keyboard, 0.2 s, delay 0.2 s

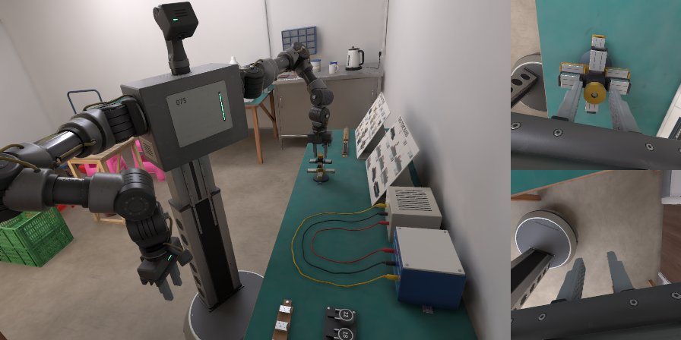R -281 563 502, 0 100 0, -27 0 -96, 33. L 239 644 1308, 0 100 0, 92 0 -40, 39. Base. Camera 780, -6 46 88, 99 13 0

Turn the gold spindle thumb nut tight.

L> a1 s1 q24
